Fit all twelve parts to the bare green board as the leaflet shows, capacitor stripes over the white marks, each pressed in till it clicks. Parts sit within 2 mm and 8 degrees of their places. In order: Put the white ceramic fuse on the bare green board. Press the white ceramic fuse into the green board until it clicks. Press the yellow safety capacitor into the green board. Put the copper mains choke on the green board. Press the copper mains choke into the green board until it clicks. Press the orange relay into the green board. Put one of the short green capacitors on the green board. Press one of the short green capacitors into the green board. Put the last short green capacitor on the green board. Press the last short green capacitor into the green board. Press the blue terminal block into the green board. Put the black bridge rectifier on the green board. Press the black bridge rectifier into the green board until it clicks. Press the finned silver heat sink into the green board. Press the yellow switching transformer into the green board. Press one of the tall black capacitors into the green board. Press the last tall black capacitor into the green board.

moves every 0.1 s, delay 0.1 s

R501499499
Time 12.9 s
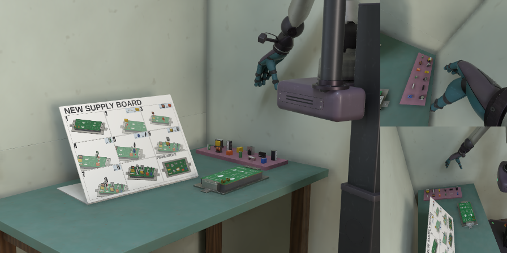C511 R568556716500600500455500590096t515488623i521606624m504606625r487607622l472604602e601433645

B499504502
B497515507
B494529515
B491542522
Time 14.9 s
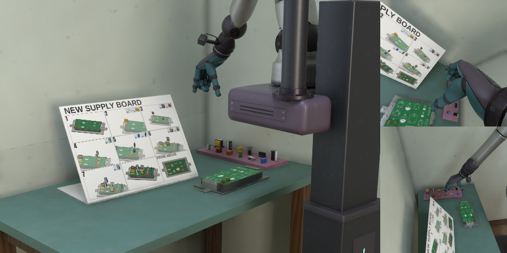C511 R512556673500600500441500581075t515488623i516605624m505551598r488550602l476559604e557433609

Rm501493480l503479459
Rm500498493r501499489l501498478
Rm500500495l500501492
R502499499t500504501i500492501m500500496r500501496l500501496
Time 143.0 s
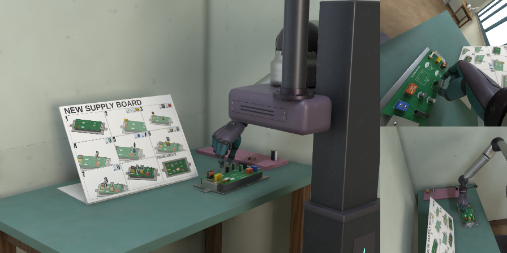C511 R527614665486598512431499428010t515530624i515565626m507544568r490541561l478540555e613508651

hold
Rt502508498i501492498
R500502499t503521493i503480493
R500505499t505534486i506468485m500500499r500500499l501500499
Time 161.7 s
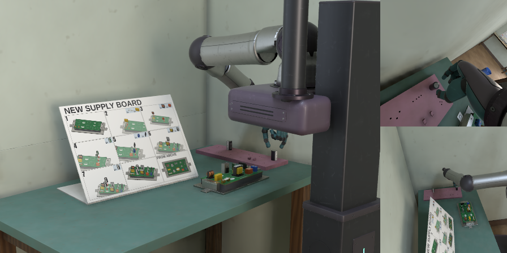C511 R576611714502600505596500471019t515523624i515570625m507544574r490540566l479539559e510524645

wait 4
R500499499
R500499498
R499499498
hold
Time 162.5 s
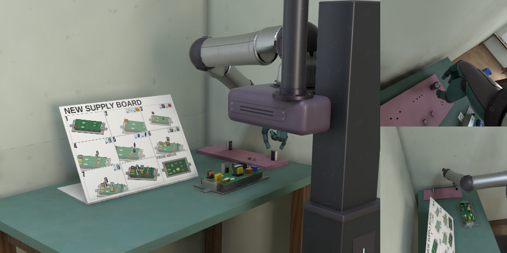C511 R576611714502600505596500471019t515523624i515570625m507544574r490540566l479539559e510524645

hold
hold
hold
R501503501
R501506503e504509502
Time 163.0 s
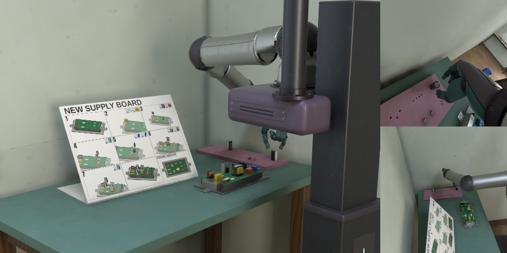C511 R576611714502600505596500471019t515523624i515570625m507544574r490540566l479539559e510524645

R501510504
R501512504
R501511503
R501508501
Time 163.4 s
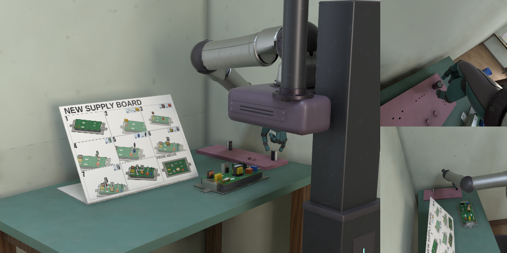C511 R576615715502600505596500471019t515523624i515570625m507544574r490540566l479539559e512528646

hold
R500502499
hold
Rt500505500i500495500
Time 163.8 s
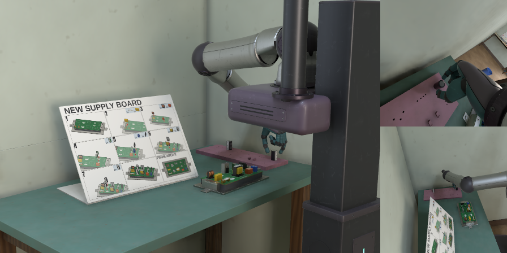C511 R576616716502600505596500471019t515523624i515570625m507544574r490540566l479539559e512528646

hold
Rt500505500i500495500
Rt500504500i500495500
Rt500504500i500495500
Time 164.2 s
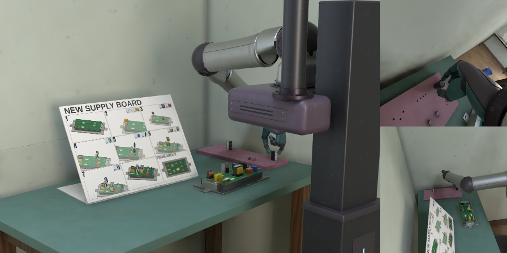C511 R576616716502600505596500471011t515529624i515564626m507544574r490540566l479539559e512528646

R501499500t500504500i500494500
Rt500502499i500497499
Rt501504498i501495498m500500498r500500498l500500498
Rt501507498i501494498m500500497r500500497
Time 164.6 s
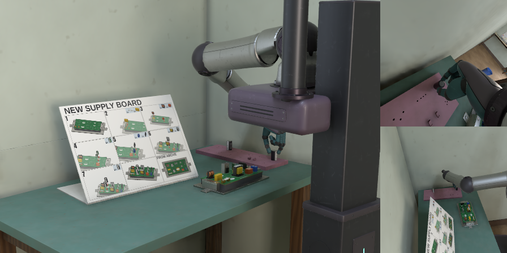C511 R576616716502600505596500471009t515529624i515562626m507544574r490540565l479539559e512528646

Rm500500497l500500497
Rt500506499m500500497r500500497l500501498
hold
hold
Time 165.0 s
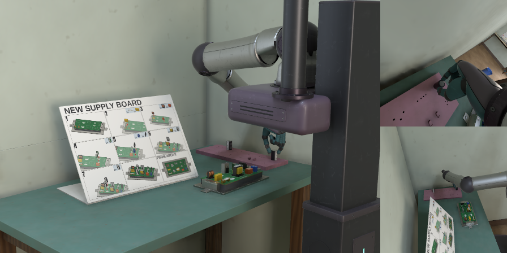C511 R576616716502600505596500471009t515530624i515562626m507544570r491540562l478540556e512528646

R500490498
R497480495
R489468486500499500500
R478463475
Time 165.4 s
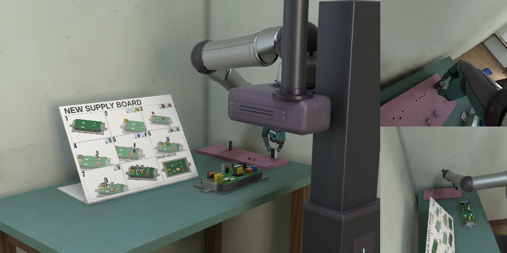C511 R575612715502600505596500471009t515530624i515562626m507544569r491540561l478540556e510525645

R464464459501499500500e457472459
R453471447501499499500e450476444
R446481438e450481435
R442489434500498499500e454485430
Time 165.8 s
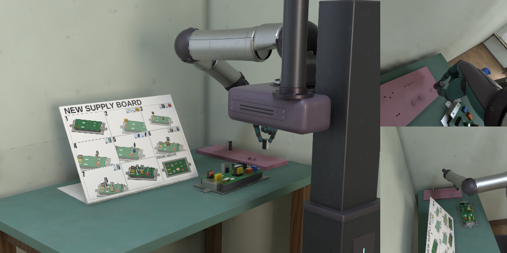C511 R562602701502600506596500473009t515530624i515562626m507544569r491540561l478540556e495516630

R441495433e460487427
R441498432500498499500
R441501432
R442502433500499500500
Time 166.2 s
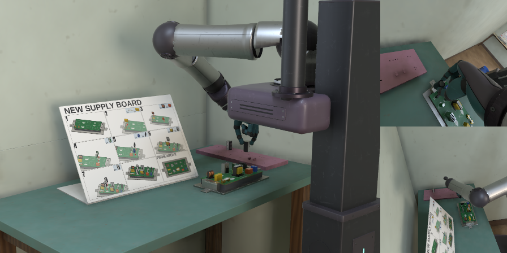C511 R542601680503600507597499475009t515530624i515562626m507544569r491540561l478540556e483512606

R446505437500499500500e485496429
R451508443500499500500e491499438
R462515456
R473521468
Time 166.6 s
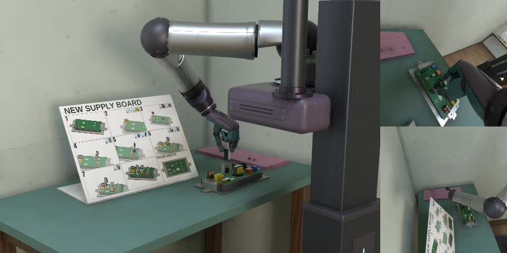C511 R525603662503600508597499476009t515530624i515562626m507544569r491540561l478540556e478511586

R485523482
R493522491
R499517496
hold
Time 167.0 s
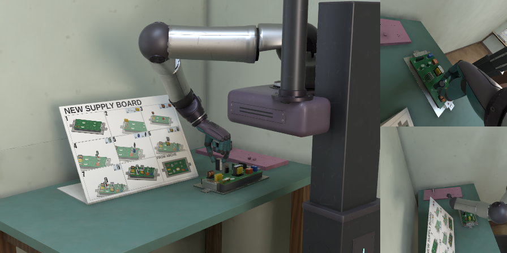C511 R521610657503600507597499476009t515530624i515562626m507544569r491540561l478540556e478514582

hold
R501502499
hold
hold
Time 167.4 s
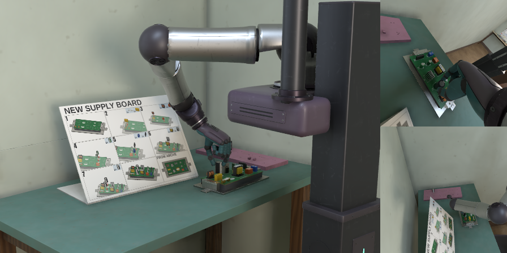C511 R521612657503600507597499476009t515530624i515562626m507544569r491540561l478540556e478515583

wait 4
R502499500
hold
hold
R503500500
R503500499
hold
R502500499
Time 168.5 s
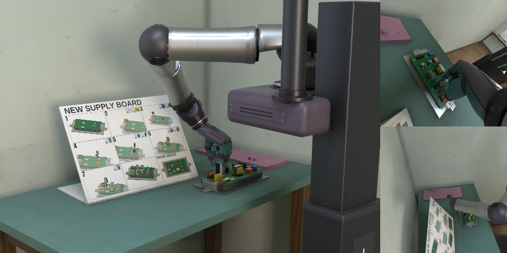C511 R522612657503600507597499476009t515530624i515562626m507544569r491540561l478540556e478515583

R502500499
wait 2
R501500499
hold
R501501499
hold
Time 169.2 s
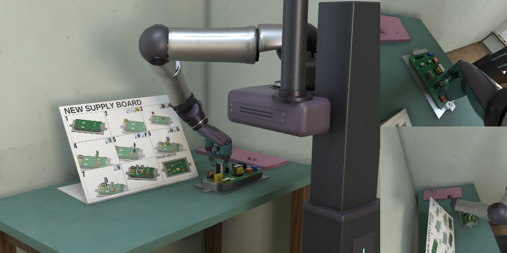C511 R522612656503600507597499476009t515530624i515562626m507544569r491540561l478540556e478515583

R501501500
R501501500
R501502500
hold
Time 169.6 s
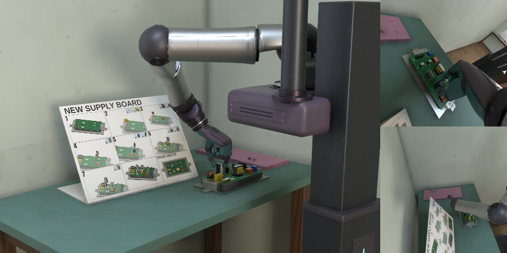C511 R522613656503600507597499476009t515530624i515562626m507544569r491540561l478540556e478515583

R501502500
R502502500
hold
hold
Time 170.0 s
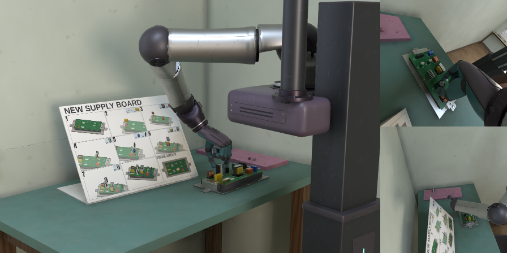C511 R522613656503600507597499476009t515530624i515562626m507544569r491540561l478540556e478516583

hold
R501501500t502516496i502485495m500500499r499501500
R501502500t504529489i505472488m500500498r499501499l500500499
R501505500t506541480i508461478m500500497r500501498l500501498
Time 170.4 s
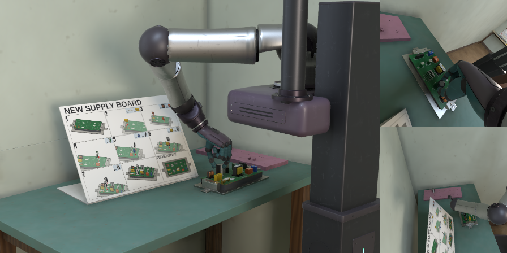C511 R522613656503600507597499476007t515531624i515561625m507544569r490541561l478540556e478516583

R501509499m500500497r500501497
R501511500i508461478m500500497l501501498
R501513500m500500497r500501497l500501498
R502511500t505539480m500501498l500501498
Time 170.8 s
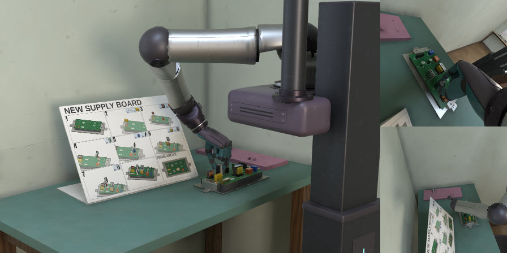C511 R522614656503600508597499476006t515532624i515561625m507544565r490542558l478541553e478516583

R502509499
R502504499
R502499499
R502497499e500501496
R502496499e500502496
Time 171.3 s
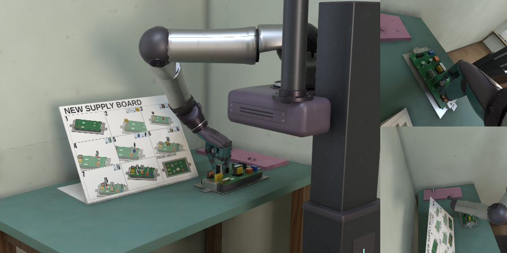C511 R522614656503600508597499476006t515532624i515561625m507545564r490542556l478542552e478516583

Re500501497
hold
hold
R502498500t502522493i504478492
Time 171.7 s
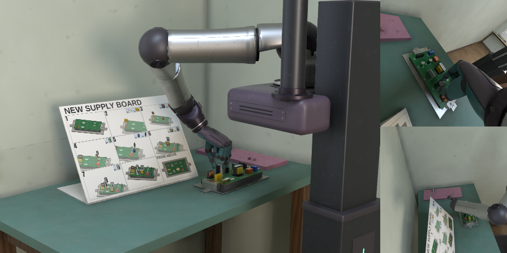C511 R522614656503600507597499476007t515532624i515561625m507545564r490542556l478542552e478517582

Rt500501500i500500501
Rt500498500i499502500
R502498501500499500500t500501499i499500499
R502490504t500500499i500501499
R503480512500496500500t500498499i500503499
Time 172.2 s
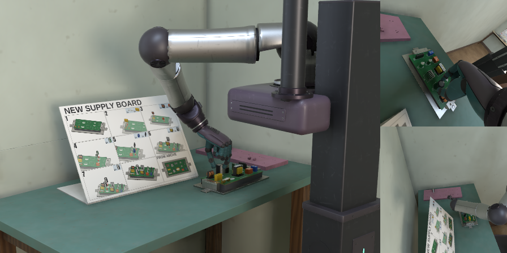C511 R522613656503600507597498476011t515528624i515563626m507545564r490542556l478542552e478516582

R506477532499490501500t501493500i500509500m500501503r500499502l500498503
R509480554497482501500t501494500i500507500m500499507r500498506l500499503
R512486575495473500500m499500506r500500505l501498505
R514491587494465500500t500500501m499499505r500499503l500500503e509502556
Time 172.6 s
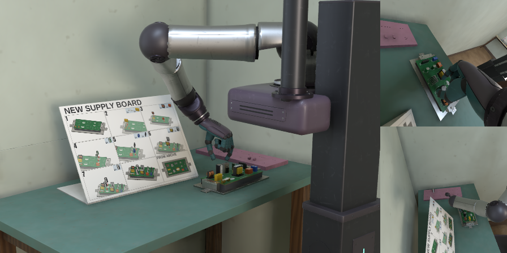C511 R524607667502600506599499488020t515523624i515570625m507544569r490541560l478541554e479513591

R516495592493457499500t500501500m500499504r500500502
R516497594493451499500t500501500r500500502l500500502
R515498595493447497500m500500502r500500502
R515499595493444496500r500500502
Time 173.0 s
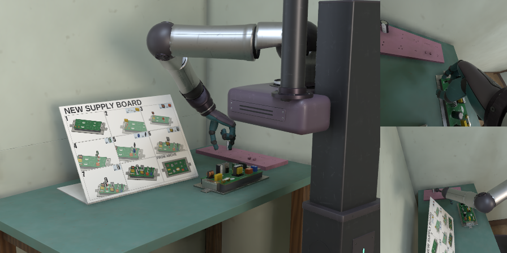C511 R528605695502600498594499533019t515523624i515571625m507543573r490541563l478540558e484512611

R514500595494443495500r500500502l501500501
R514500595495444494500m500500501r500500502
R513501592496446494500l500499501
R513503588497450494500l500499501
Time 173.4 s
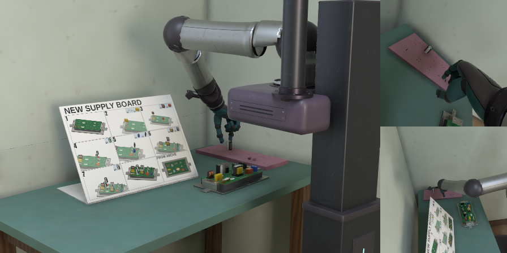C511 R533606725510599492558500581019t515523624i515571625m506543574r490541566l479540559e498508634

R512505578499456494500
R510507567500463495500
R508509549501473497500
R505512533501482498500
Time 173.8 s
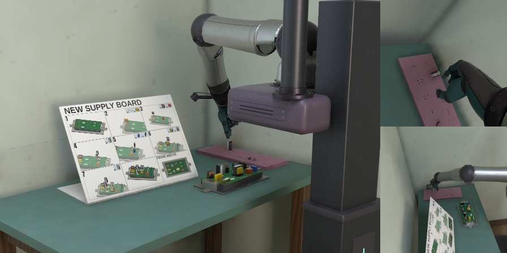C511 R538608750520598496515501599019t515523624i515571625m506543574r490541566l479539560e518508651

R503511518501490500500
R500509508
R500505502
hold
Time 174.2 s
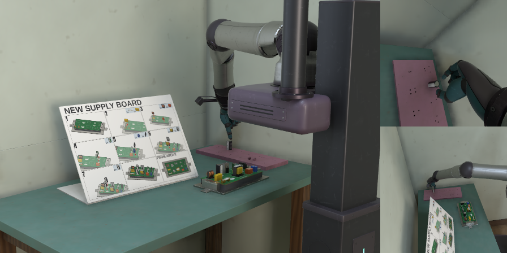C511 R539611756521598499503501600019t515523624i515571625m506543574r490541566l479539560e524512655

hold
hold
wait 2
R499499498
hold
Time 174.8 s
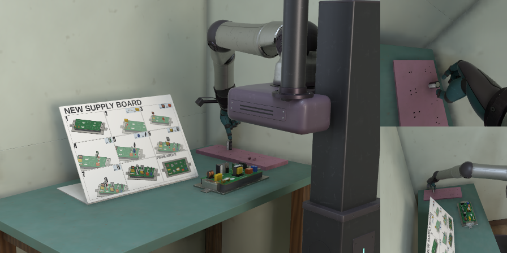C511 R539612756521598499503500600019t515523624i515571625m506543574r490541566l479539560e524512655

hold
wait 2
R500503499
R500506499500499500500
R500510499
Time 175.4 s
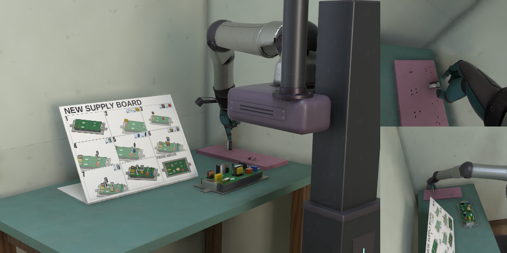C511 R538612756521598499503500600019t515523624i515571625m506543574r490541566l479539560e523512655

R500511499
R501511499
R501508499
hold
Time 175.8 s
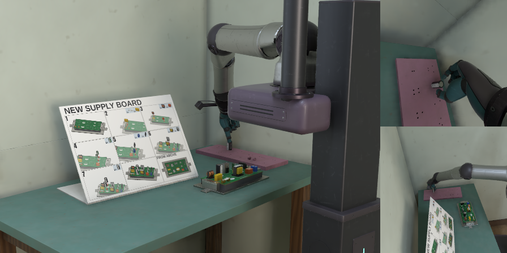C511 R538615756521598499502500600019t515523624i515571625m506543574r490541566l479539560e524515655

hold
hold
Rt500504500i500496500
hold
Rt500504500i500496500
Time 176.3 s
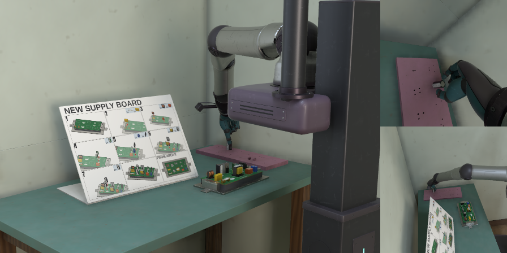C511 R538616756521598499502500600016t515525624i515569625m506543574r490541566l479539560e524516655

Rt500503500i500496500
Rt500503500i500496500
Rt500503500i500496500
Rt500504500i500496500
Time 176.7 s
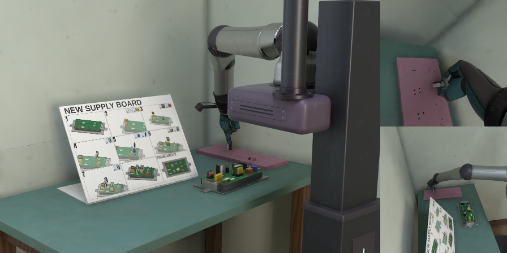C511 R538616756521598499502500600009t516530624i516564626m506543574r490541566l479539560e524516655

Rt499499500i499499500
Rt500503499i500496499m500500498r500500498l500500499
Rm500500497r500500497l501500497
Rt500505499i501495499m500500497
Rt500505499m500500497r500500497l501500497
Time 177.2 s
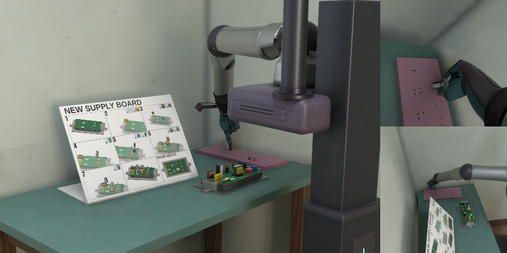C511 R538616756521598499502500600009t515530624i515563625m506544572r490541564l479539557e524516655

Rm500500497l500501498
Rr500501498
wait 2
R500490498500498500500
R500480494500497500500
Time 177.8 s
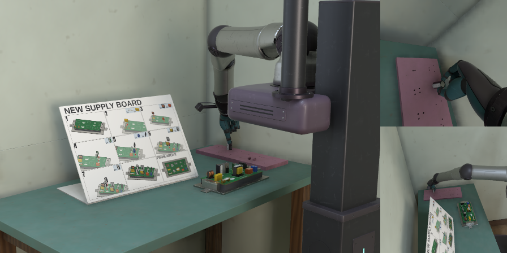C511 R538616756521598499502500600009t515530624i516563626m507544569r490541561l479540555e524515655

R500469481501492500500
R500463464500487500500
R499465443500479500500
R497471426499473500500
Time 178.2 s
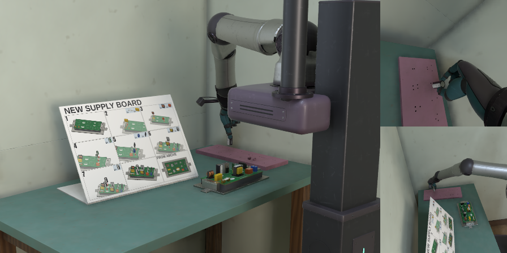C511 R538607750521598502493500600009t515530624i516563626m507544569r490541561l479540555e527495654

R494479415499466500500
R491484410499461500500
R491489408500457501500
R491492408500455501500
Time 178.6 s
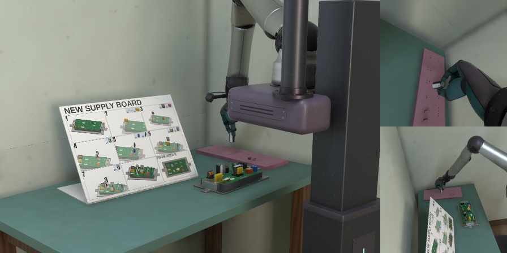C511 R538602724520598508459501591009t515530624i516563626m507544569r490541561l479540555e553471654

R492494408500454502500
R493496409499454502500
R494498409499455502500
R496499409499456502500e576509488
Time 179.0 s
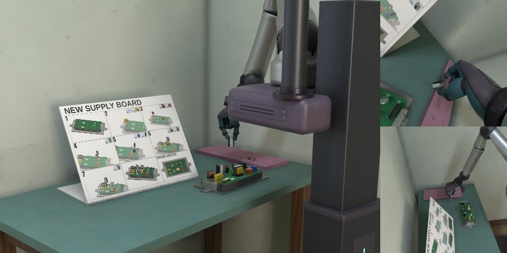C511 R534600696514598516421501561009t515530624i516563626m507544569r490541561l479540555e579467651

R496501409499459501500e564512489
R497503410499463501500e549513491
R497506414499468501500
R497510422499474501500
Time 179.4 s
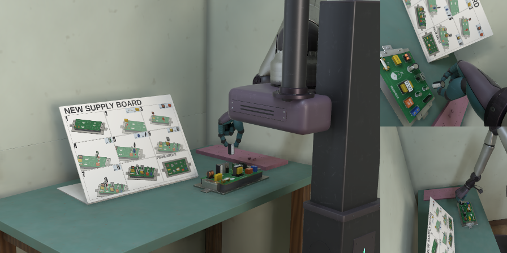C511 R532600668505598521402501521009t515530624i516563626m507544569r490541561l479540555e595470648

R498517438499481500500
R499523456499488500500
R500526474
R500524487499497500500
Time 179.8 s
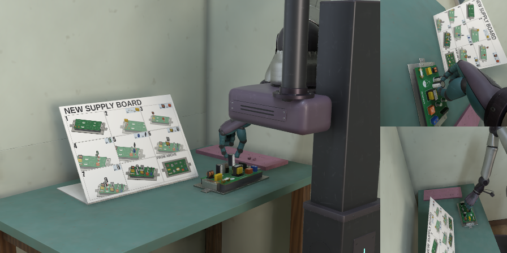C511 R531604650501598521400501502009t515530624i516563626m507544569r490541561l479540555e594473650

R500517495
hold
R500504499
hold
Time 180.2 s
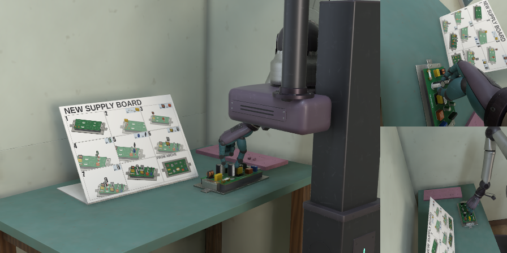C511 R531611647500598520400500499009t515530624i516563626m507544569r490541561l479540555e592479654

R500501500t501504499m500500499
hold
hold
hold
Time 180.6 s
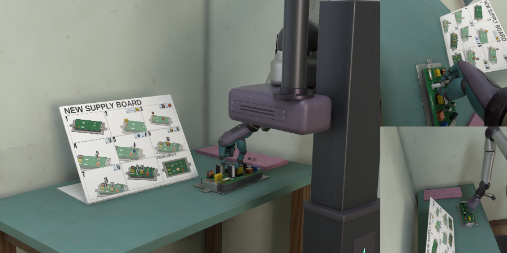C511 R530611648500598520400501499009t516530624i516563626m507544568r490541561l479540555e592480654

hold
R500500501
R499500502
R499501503
R499501502
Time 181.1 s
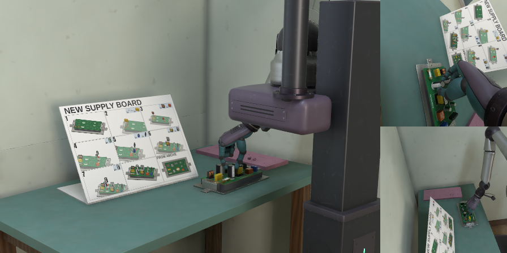C511 R530612648500598520400501499009t516530624i516563626m507544568r490541561l479540555e592480654

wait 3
R500500499
R500500500
hold
R500500500
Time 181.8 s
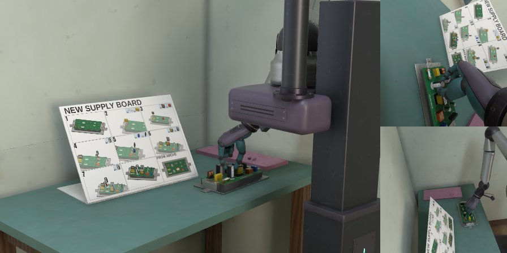C511 R530612649500598520400501499009t516530624i516563626m507544568r490541561l479540555e592481655

R500501499
hold
R500502499
hold
R501502499
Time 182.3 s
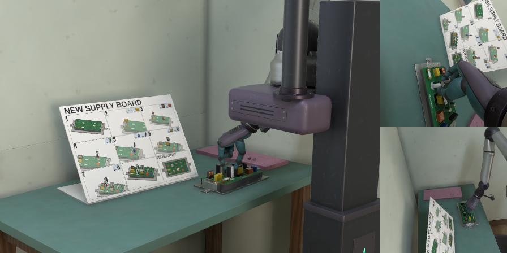C511 R530613649500598520400501499009t516530624i516563626m507544568r490541561l479540555e591481655

hold
R500501499
hold
hold
